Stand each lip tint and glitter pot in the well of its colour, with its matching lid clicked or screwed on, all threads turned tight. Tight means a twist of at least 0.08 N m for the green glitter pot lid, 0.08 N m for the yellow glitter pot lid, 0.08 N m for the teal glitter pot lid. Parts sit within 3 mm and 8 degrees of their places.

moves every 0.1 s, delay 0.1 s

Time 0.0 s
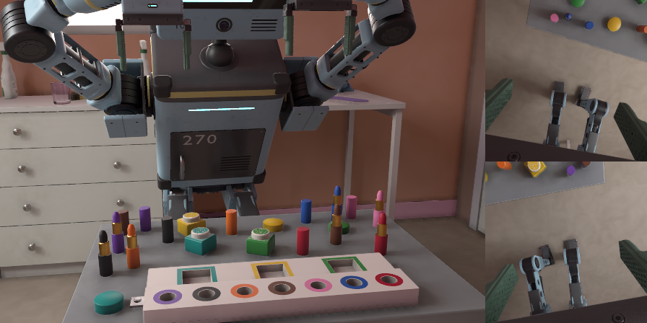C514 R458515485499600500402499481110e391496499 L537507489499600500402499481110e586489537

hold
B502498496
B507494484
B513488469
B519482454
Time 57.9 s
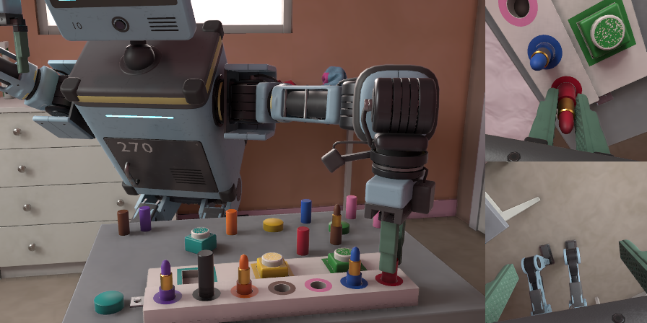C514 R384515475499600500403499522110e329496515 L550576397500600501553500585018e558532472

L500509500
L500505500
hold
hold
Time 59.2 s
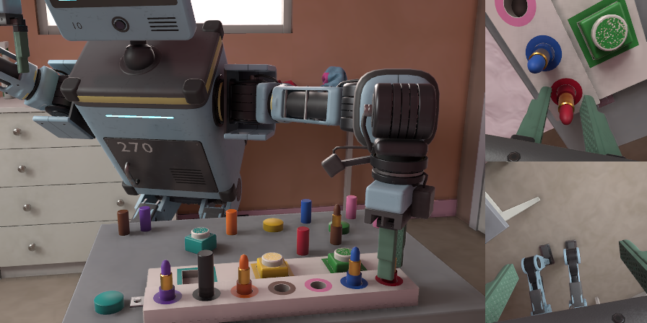C514 R384515475499600500403499522110e329496515 L550574397500600500553500585032e558531472

L497470510500510500500
L495478520500521500500
L492486533500535500500
L489492543500546501500e531500531
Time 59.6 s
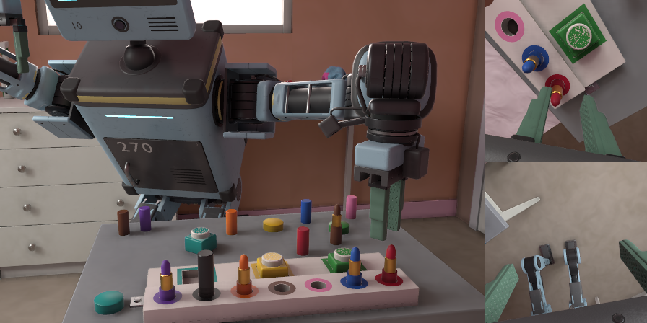C514 R384515474499600500403499522110e329496515 L548564405500600500576500566032e564528478

L487496549500552501500
L486499550501553500500
L486502550501553500500
L487503549501553501500
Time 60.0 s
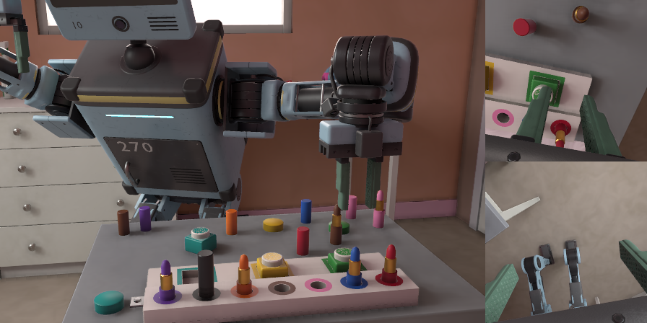C514 R384515475499600500403499522110e329496515 L542563425500600499600500494032e575530492

L487504550501553501500
L487506549501553500500
L486507549501553500500
L486510550501553501500
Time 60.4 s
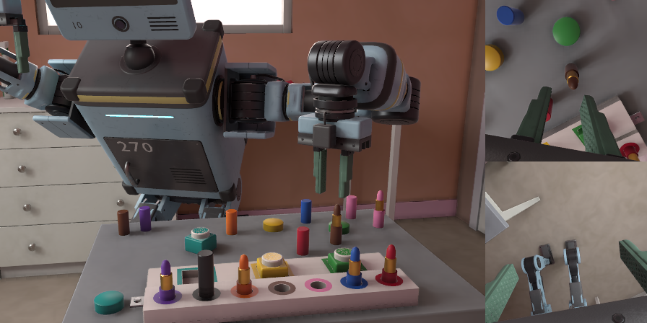C514 R384515475499600500403499522110e329496515 L536565446500600499566499425032e582533504

L487513548501551501500
L488516545501548500500
L490517534501536500500
L494517520501522501500
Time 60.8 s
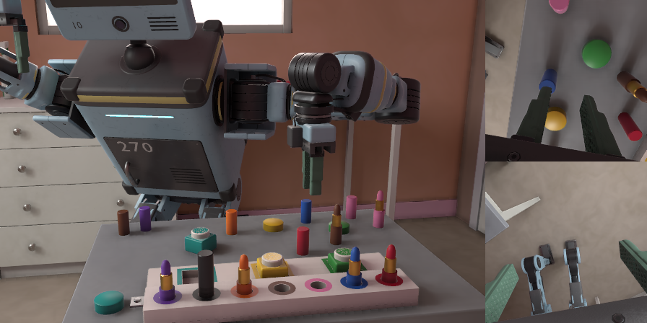C514 R384515475499600500403499522110e329496515 L532570463501600499510499401032e586535513

L497511509501510501500
hold
hold
hold
hold
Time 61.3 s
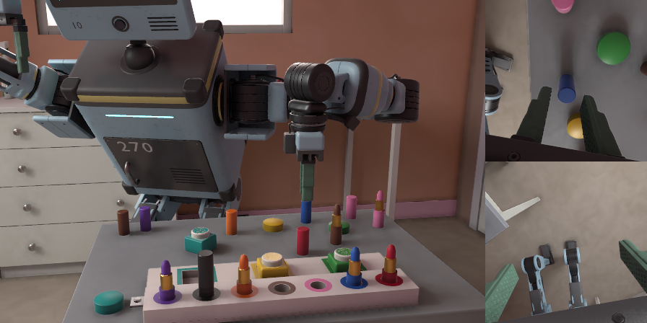C514 R384515475499600500403499522110e329496515 L531574467500600500497500400032e587535517

L500510499
L500520499
L500523500
L500519500
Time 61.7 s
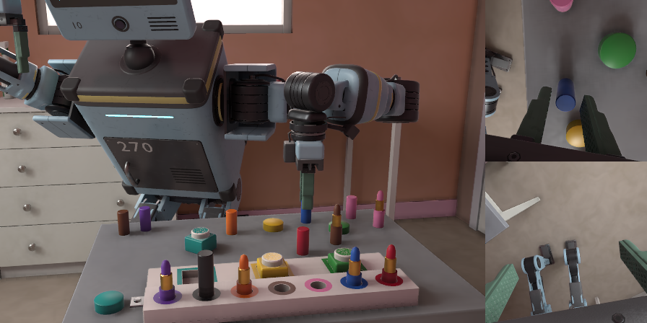C514 R384515475499600500403499522110e329496515 L531580466500600500497500400032e587535518

L500511500
hold
hold
L500499500500500500468
hold
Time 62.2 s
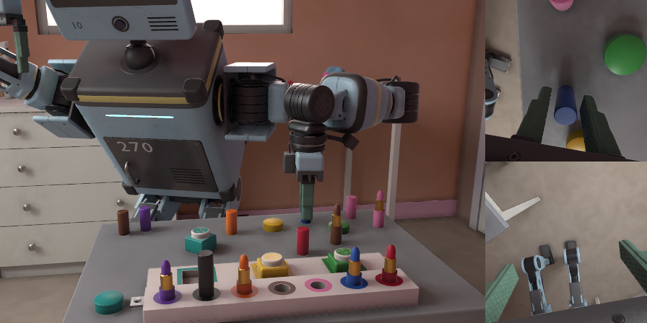C514 R384515475499600500403499522110e329496515 L531583466500600500497500400032e587536519

L500500500
hold
hold
hold
L500491497
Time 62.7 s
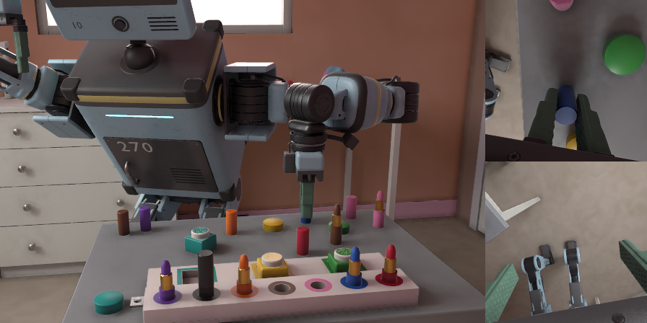C514 R384515475499600500403499522110e329496515 L531583466500600500497500400019e587536519

L501481490
L502475475
L504474460
L505476452
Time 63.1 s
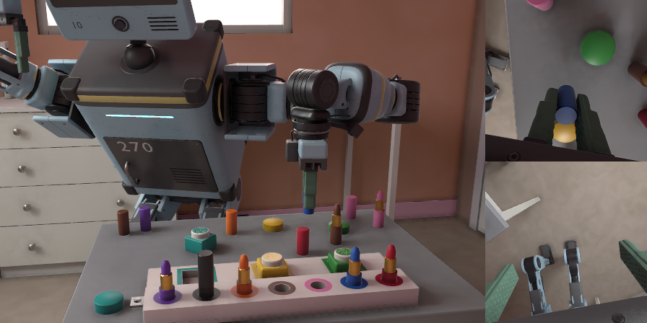C514 R384515475499600500403499522110e329496515 L532574457499600500497500400019e585535510

L505479449
L505482447
L505484446e481492464
L505486446
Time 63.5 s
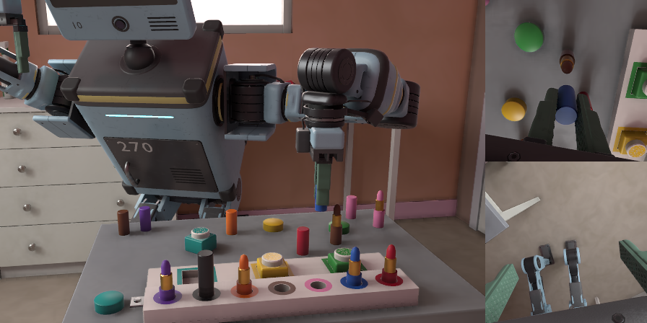C514 R384515475499600500403499522110e329496515 L534565434499600501497501400019e577533494

L505487446
L505490446
L505491445
L505494447
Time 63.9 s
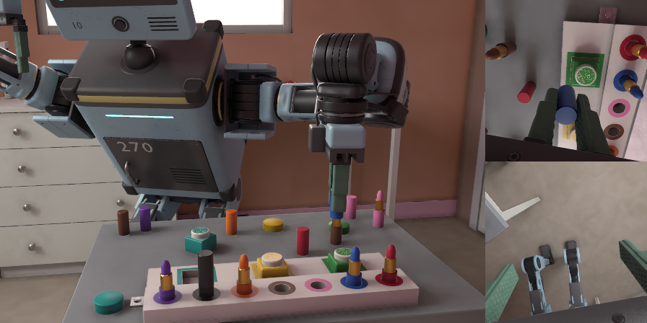C514 R384515475499600500403499522110e329496515 L536561414499600501497501400019e569531482

L504497451
L504503463
L503509477
L503508489
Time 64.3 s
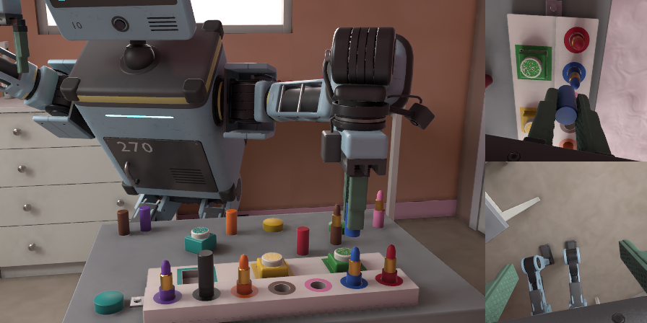C514 R384515474499600500403499522110e329496515 L537561396499600501497501400019e552528468

L501504496
hold
hold
hold
L500505500
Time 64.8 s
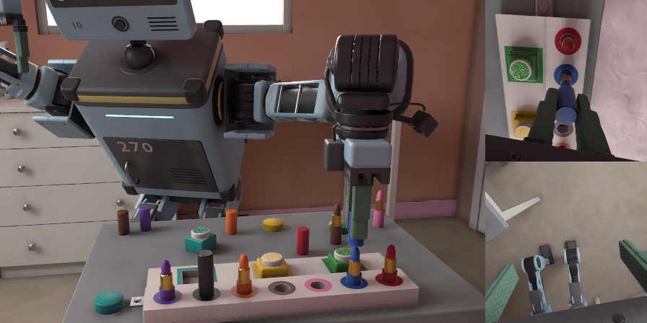C514 R384515475499600500403499522110e329496515 L537562395499600500497500400019e552528468

L500510500
L500512500
L500511500
L500510500
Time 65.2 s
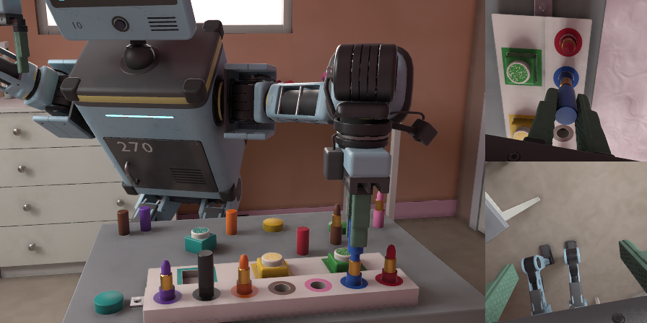C514 R384515475499600500403499522110e329496515 L537566395499600501497501400019e552530468

L500509500
L500511500
L500514500
L500516500
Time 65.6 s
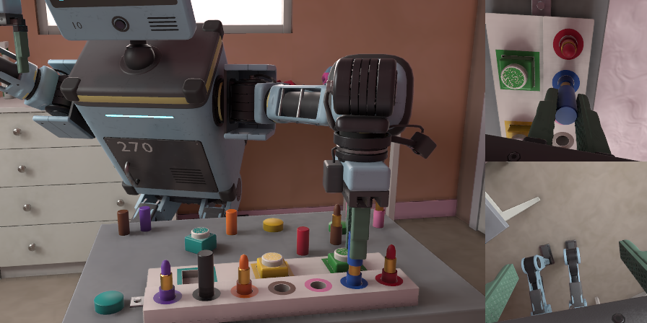C514 R384515475499600500403499522110e329496515 L537571395499600500497500400019e554533469

L500515500
L500515500
L500519500
hold
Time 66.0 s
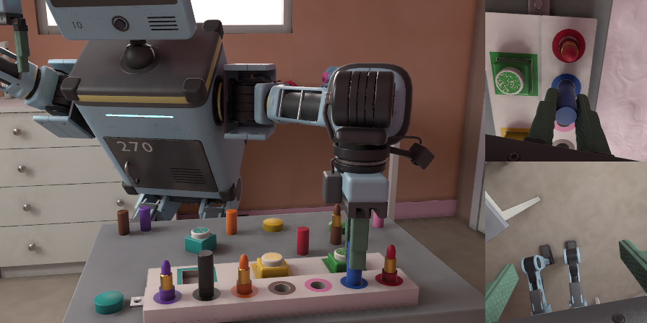C514 R384515475499600500403499522110e329496515 L537573395499600499497499400020e554534469

hold
hold
L501512499
L501506499
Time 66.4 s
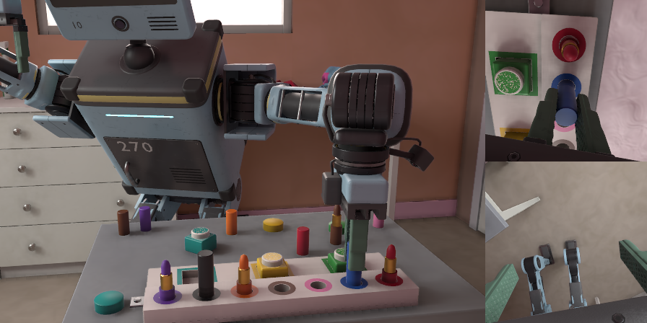C514 R384515475499600500403499522110e329496515 L537574395499600499497499400020e554534469

L501503499
L501501500500500500513
hold
hold
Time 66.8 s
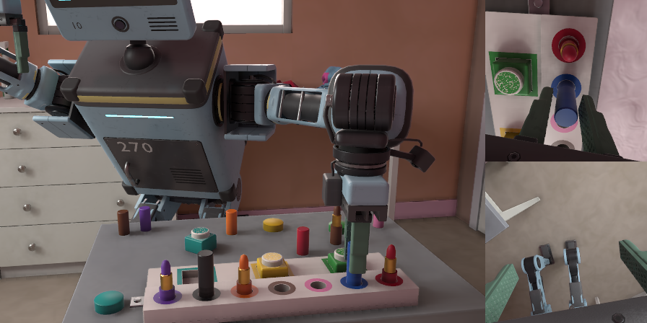C514 R384515475499600500403499522110e329496515 L537574395499600501497501400032e554534469

L500499500
L500498500
L500493500
L500485500
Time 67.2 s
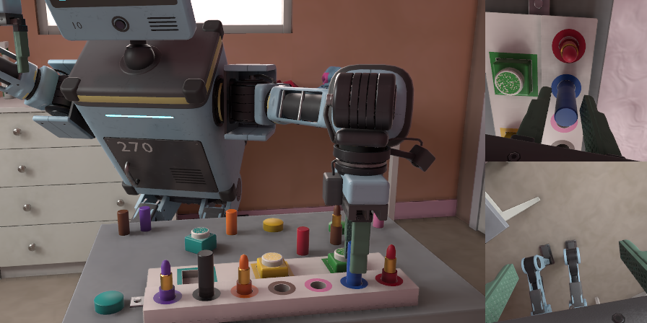C514 R384515475499600500403499522110e329496515 L537573395499600500497500400032e554534469

L499474502500499500500
L498467506500496500500
L492476522500488500500e515490512
L487492538500480500500
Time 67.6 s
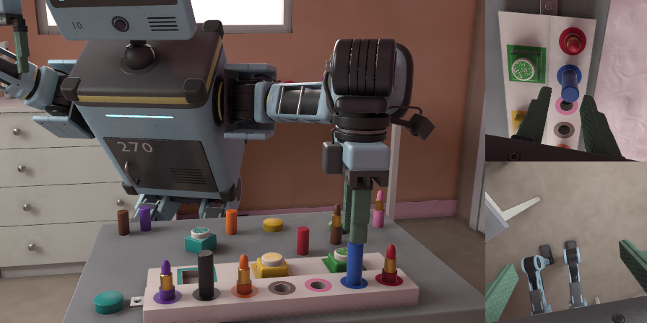C514 R384515475499600500403499522110e329496515 L536562397499600500502500400032e553530469

L485506548500475500500
L484515551501473500500
L483521550501472500500
L483523548501474500500
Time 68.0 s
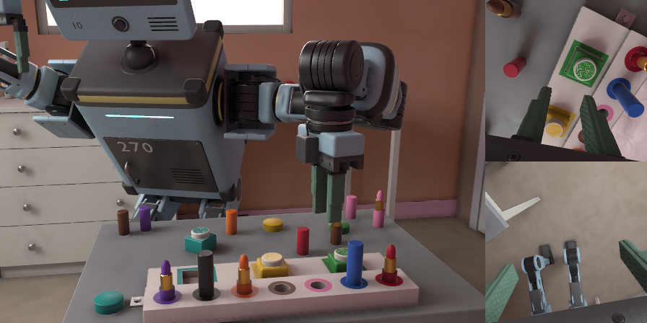C514 R384515475499600500403499522110e329496515 L529566419500600499543499410032e569533482

L487522538501479501500
L491519526501486501500
L495512514501493501500
hold
